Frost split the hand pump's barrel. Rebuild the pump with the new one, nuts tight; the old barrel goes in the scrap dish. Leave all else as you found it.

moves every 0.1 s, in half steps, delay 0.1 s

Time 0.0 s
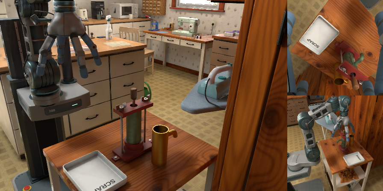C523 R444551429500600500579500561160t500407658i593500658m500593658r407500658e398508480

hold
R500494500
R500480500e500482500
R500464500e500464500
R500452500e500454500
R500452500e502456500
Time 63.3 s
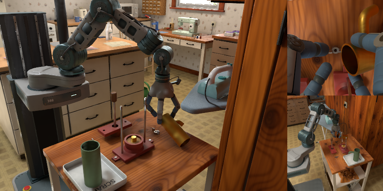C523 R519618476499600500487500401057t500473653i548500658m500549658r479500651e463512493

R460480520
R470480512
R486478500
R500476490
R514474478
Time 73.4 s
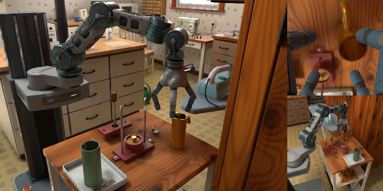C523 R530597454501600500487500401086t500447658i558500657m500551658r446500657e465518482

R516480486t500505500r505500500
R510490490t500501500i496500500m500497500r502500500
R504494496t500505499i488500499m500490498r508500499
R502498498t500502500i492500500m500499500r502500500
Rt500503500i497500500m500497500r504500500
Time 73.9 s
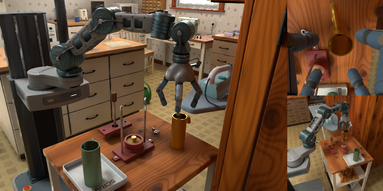C523 R534592450500600500487500401075t500452657i555500657m500546657r452500657e468522480

Rt500499500i496500500m500504500r498500500
Rt500499500i496500500m500503500
Rr498500500
R506502496500496502500
R512506492500490502500
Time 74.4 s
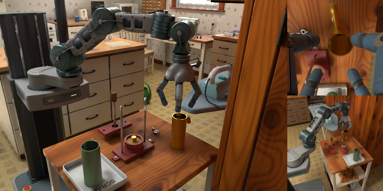C523 R534592450500600500488500401075t500453657i548500657m500547657r453500657e468522480

R512522492500480500500
R508536494500472500500
R504548496500476500500
R502554498500486500500t500503500i497500500m500497500r503500500
R500550500t500505500i495500500m500496500r504500500
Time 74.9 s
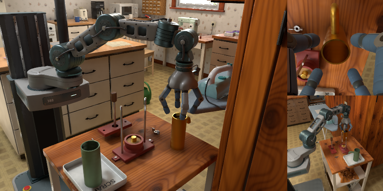C523 R536600449500600500505500400075t500453657i547500657m500547657r453500657e471527478

R500540500500498498500m500496500r504500500
R500526500t500505500i495500500m500496500r504500500
R500514500t500504500i495500500m500496500r504500500
R500504500t500504500i495500500m500496500r504500500
Rt500504500i495500500m500496500r504500500
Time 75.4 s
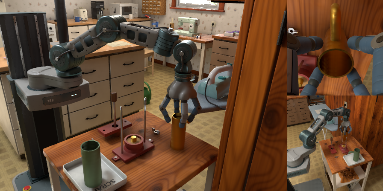C523 R536608449500600500507500400061t500461657i540500657m500541657r459500657e471529478

Rt500504500i495500500m500496500r504500500
Rt500504500i496500500m500496500r504500500
Rt500504500i501500500m500499500r504500500
Rt500499500i501500500m500501500r504500500
Rt500508497i486500495m500486496r512500496
Rt500519492i469500487m500469487r528500488
Rt500529486i456500476m500456476r541500477
R500496500r541500476
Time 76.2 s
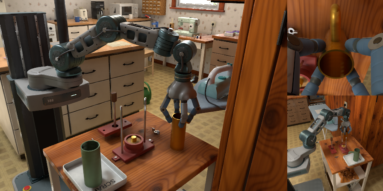C523 R536608449500600500507500400051t500466657i535500657m500537657r465500657e471529478

R500486498m500457476
R496474494500498500500
R486460482500494500500r540500477
R476450472500486500500
R470450462502476500500
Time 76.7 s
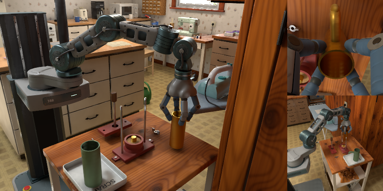C523 R535605447500600500509500400050t500467656i535500657m500536657r466500656e470527477

R466456460502468500500
R466462460500464500500
R468466462500464498500
R470468464500464500500
R468466462500464500500
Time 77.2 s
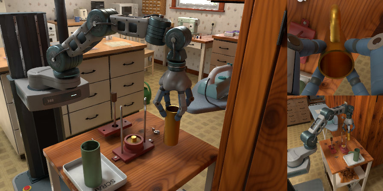C523 R527595438500600500536500407050t500467656i535500657m500536657r466500656e464522472

R468466462500464500500
R468466462500462500500
R468466462500462500500
R466468466500464500500
R462466472502464500500
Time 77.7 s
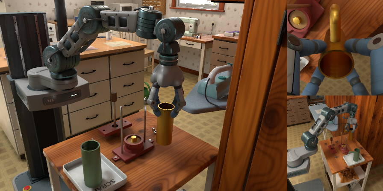C523 R519587427500600500565500424050t500467656i535500657m500536657r466500656e458520467

R458466478502464500500
R454470488500464500500
R452474504500464500500
R452478522500464500500
R454484532500462502500
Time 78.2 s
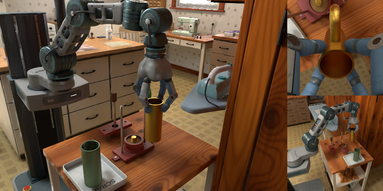C523 R508580423501600500586499449050t500467656i534500657m500536657r466500656e449513465

R460490540500462502500t500526488i458501476m500456475r540501477
R464496546500464500500i458501476r540501477
R464502548502464500500i458501476r540501477
R464512548502468502500i458501476r540501477
R468528544502476502500i458501476r540502477
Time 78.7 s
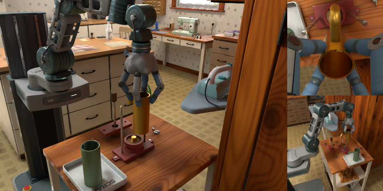C523 R498579433501600500598499481050t500467656i535500657m500536657r466500656e437503472

R474538536500486500500i458501476r540502477
R482536522500494500500i458502476r540502477
R492528510i458502476r540502477
R498516502i458502476r540502477
R500506502i458502476r540502477
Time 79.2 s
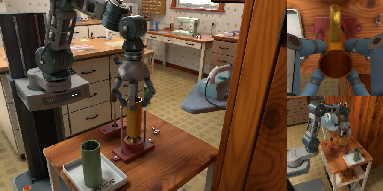C523 R492589441500600499600499493050t500467656i535500657m500536657r466500656e433501475

Ri458502476r540502477
Ri458502476r540502477
Ri458502476r540502477
Ri458502476r540502477
R498496500i458502476r540502477
Ri458502476r540502477
R498500500i458502476r540502477
R498508502i458502476r540502476
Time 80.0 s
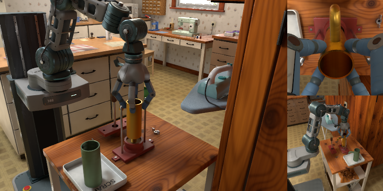C523 R492590441500600500600500493050t500467656i535500657m500536657r466500656e433501475

R498516504i458502476r540502476
R498518502i458502476r540502477
R498518502i458502476m500456474r540502477
R498514500i458502476r540502477
R500510500t500525488i458502476r540502477
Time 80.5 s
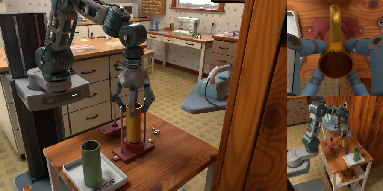C523 R492595442500600500600500493050t500467656i535500657m500536657r466500656e434501475

R500506500i458502476r540503477
R500504502i458503476r540503477
Ri458503476r540503477
Ri458503476r540503477
Ri458503476r540503477
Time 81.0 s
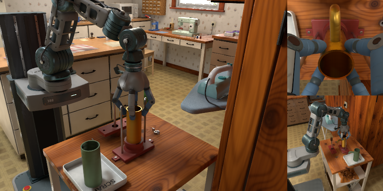C523 R492597442500600500600500493050t500467656i535500657m500536657r466500656e435502474

R498498500i458503476r540503477
R498502500t500522491i463502481m500462480r535503482
Rt500509497i484501494m500483494r516501494
R500498500t500499500i501500500m500501500r499500500
Rt500497500i503500500m500503500r497500500
R500496500t500496500i504500500m500504500r496500500
R500488500t500490500i510500500m500509500r490500500
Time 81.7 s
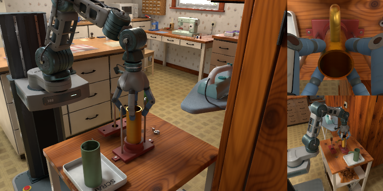C523 R492597442500600500600500493055t500465656i537500657m500539657r463500657e435502474

R500480500t500490501m500509500
R500466500m500505500
R498452502t500502501i496500500m500496500r503500501
R492442510t500511500i489500500m500488500r511500500
R482442524t500512500i489500500
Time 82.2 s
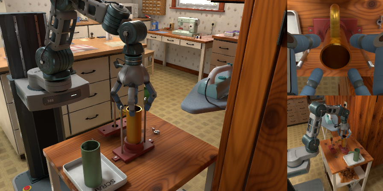C523 R492590442500600500600500493072t500455657i545500657m500546657r455500657e433501475

R466446544t500507500r507500500
R452454562t500506498i490500497m500491497r510500497
R444468572t500502500i498500500m500498500r501500500
R440484576t500506498i492500497m500491497r508500497
R446496570t500515494i478500491m500477491r522500491
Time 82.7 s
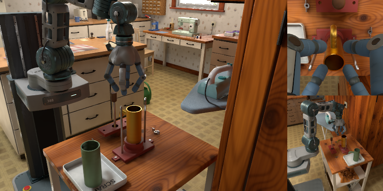C523 R483578454501600499600499493045t500468656i531500656m500532656r468500656e419496485

R454502560t500500501i500500501m500500501r500500501
R466508546t500507498i489500496m500489496r511500496
R474512532t500491504i512500505m500512505r488500505
R484510518i509500504
R494508508m500510504r490500504
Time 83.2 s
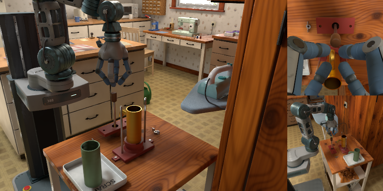C523 R472578468501600499600499493026t500476655i521500653m500521653r479500653e406495492

Ri505500502
R500502500
hold
hold
hold
R500510500
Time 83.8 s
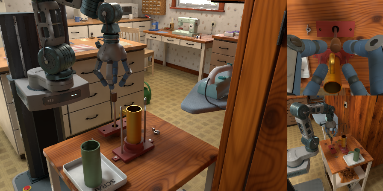C523 R471579469500600500600500493043t500469657i531500657m500531657r469500657e405495493

R500522502
R500538502
R500550502t500505500i495500500m500496500r504500500
R498550500
R500540500t500505500i495500500m500496500
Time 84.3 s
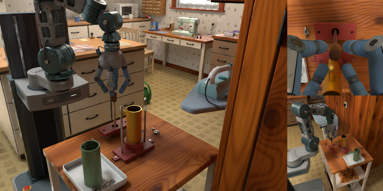C523 R471588470500600500600500493040t500471657i529500658m500529657r470500657e408495492

R500526500t500505500i495500500m500496500r504500500
R500514500t500505500i495500500m500496500r504500500
Rt500505500i495500500m500496500r504500500
Rt500505500i495500500m500496500r504500500
Rt500505500i495500500m500496500r504500500
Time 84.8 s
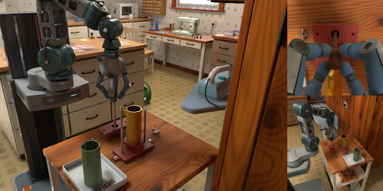C523 R471593469500600500600500493026t500479657i522500658m500524657r476500657e410495491

Rt500505500i495500500m500496500r504500500
Rt500500499i499500500m500496501r504500501
Rt500499499m500501500r504500500
Rt500506497i492500496m500494497r506500497
Rt500515494i480500490m500482490r516500491
Rt500518492i474500486m500476487r521500487
R500496500t500516492
R500488500r521500488
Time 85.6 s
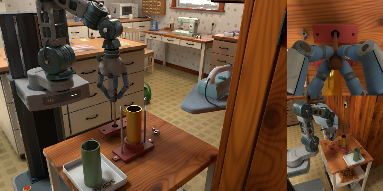C523 R471593469500600500600500493018t500483657i518500657m500520657r481500657e410495491

R500474500i475500485m500476486r522500487
R500460500t500518490i472500483m500473484r525500485
R500446500t500520489i469500480m500471482r528500482
R500430500t500521488i468500479m500469480r529500481
R500416500
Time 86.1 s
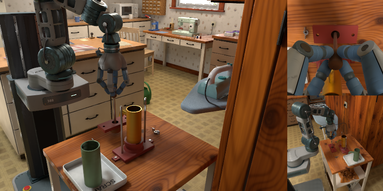C523 R471587469500600500600500493017t500483657i518500657m500519657r481500657e407495492

R500408500
R502402496
R506394492
R512394484
R518404478
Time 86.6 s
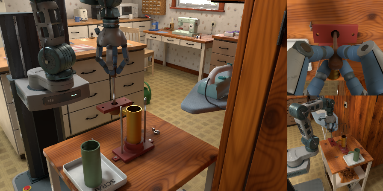C523 R472563469500600500600500493017t500483657i518500657m500519657r482500657e404496493

R522420470
R528436462
R536450454
R542464444
R546478438
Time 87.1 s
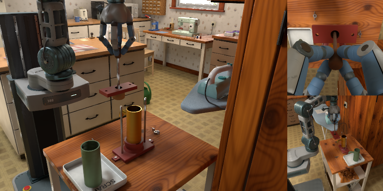C523 R478544460500600500600500493017t500483657i518500657m500519657r482500657e414495489

R546488436
R542494442
R536500452
R528502466
R518504476
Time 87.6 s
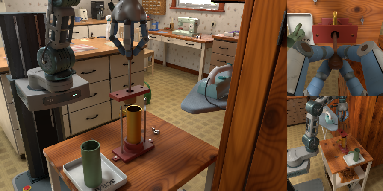C523 R489543445500600500600500493017t500483657i518500657m500519657r482500657e430499479

R510504486
R504502494
hold
R500496500
hold
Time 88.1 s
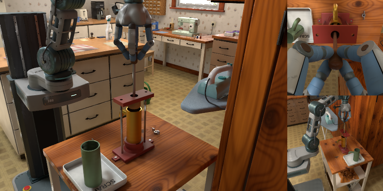C523 R492545441500600500600500493017t500483657i518500657m500519657r482500657e433500477

hold
hold
hold
R498494502
R498496502
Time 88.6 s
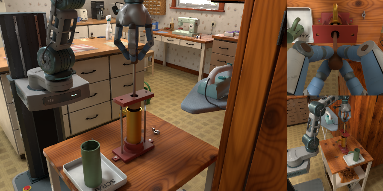C523 R492545441500600500600500493017t500483657i518500657m500519657r482500657e433500477

R496500506t500520489m501469480
R494502508m501469480
R496504506m501469480
R498504502m501469480
R498506500m501469480
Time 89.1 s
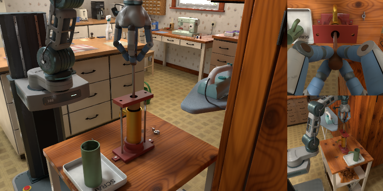C523 R492546442500600500600500493017t500483657i518500657m500519657r482500657e432500477

R498506500m501469480r529500480
R498506500m501469480
R500506500m501469480
R500506500m502469480
Rm502469480
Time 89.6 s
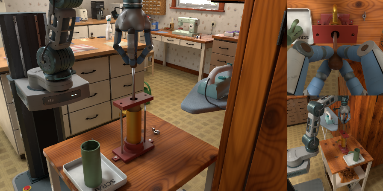C523 R492549442500600500600500493017t500483657i518500657m500519657r482500656e431499478

R498502500m502469480
Rm502469480
R500502500m502469480
R502504498m502469480
R504506494m502469480
R504510492m502469480
R504514492m502469480
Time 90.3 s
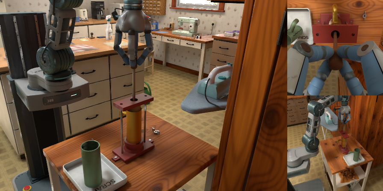C523 R492549442500600500600500493017t500483657i518500657m500519657r482500656e431500477

R502518494m502469480
R502520496m502469480
R502522498m502469480
R500528500m502469480
R498536502t501519490m502469480
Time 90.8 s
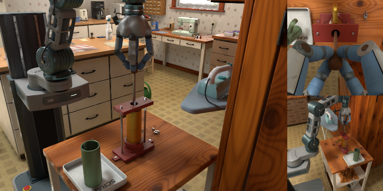C523 R493554441500600500600500493017t500483657i518500657m500519657r482500656e431500477

R496546504m502469480
R496558504i468499479m502469480r529499481
R498568504i468499479m502469480r529499481
R498570502i468499479m502469480r529499481
R500570502i468499479m502469480r529499481
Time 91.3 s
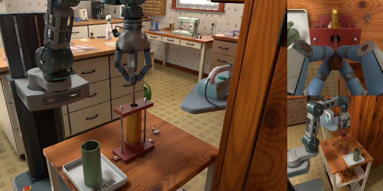C523 R492565442500600500600500493017t500483657i518500657m500519657r482500656e429499478

R500564500i468499479m502469480r529499481
R502546496i468499479m502469480r529499481
R504532492i468499479m502469480r529499481
R502526494t501519490i468499479m502469480r529499481
R500530498t500512495i480500489m502481490r519500490
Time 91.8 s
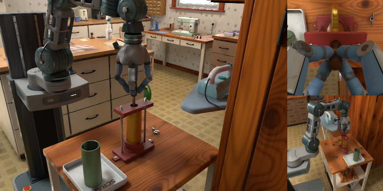C523 R492575441500600500600500493017t500483657i518500657m500519657r482500656e430499477

R500526498t500502499i496500498m500497498r503500498
Rt500498500i502500500m500502500r498500500
Rt500496500i504500500m500504500r496500500
R500508500t500491500i508500500m500508500r492500500
Rt500487500i512500499m500512500r488500500
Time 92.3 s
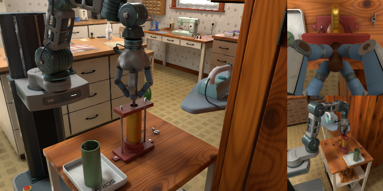C523 R492579441500600500600500493024t500480657i521500658m500522657r479500657e431500476

Rt500491500i509500500m500507501r492500501
Ri505500500r496500501
R500494500t500503499i495500499m500496499r503500499
R500484500t500510497i484500495m500486495r514500495
R500470500t500502500i497500499m500496499r503500499
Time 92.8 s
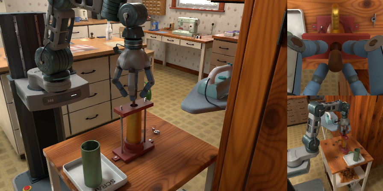C523 R492578441500600500600500493039t500471657i528500657m500529657r471500657e430500476

R500452500t500508497i488500495m500486495r513500495
R504442504t500497502i507500503m500505503r495500503
R512444516
R524462532
R536490548i504500501m500504501
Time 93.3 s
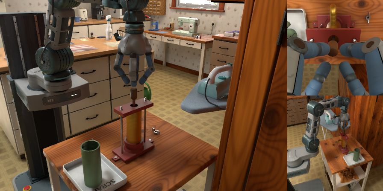C523 R494566443500600500600500493032t500474657i525500657m500525657r475500657e430499478

R546522558
R550550566
R550568568
R548578564
R546584558
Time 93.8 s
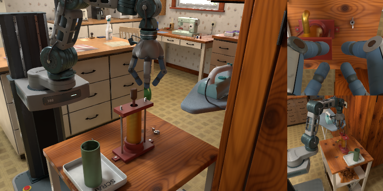C523 R506576459500600500600500493035t500473657i528500657m500527657r473500657e438500483

R542592554
R532598544
R524602532
R516600522
R508590512
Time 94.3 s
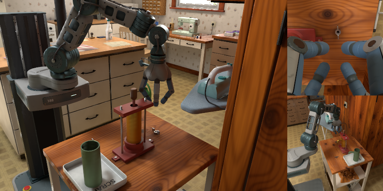C523 R515601471499600500600500493035t500473657i528500657m500527657r473500657e450506486

R502574502
R498554498
R500536498
R500522500
R500510500
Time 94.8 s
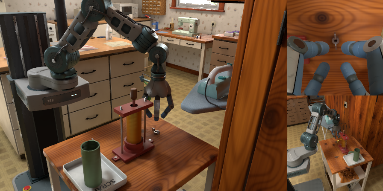C523 R516616472500600500600500493035t500473657i528500657m500527657r473500657e457511485

hold
hold
R498508500500502500500
R498520500500504500500
R500536500500508500500
R502548500500512500500
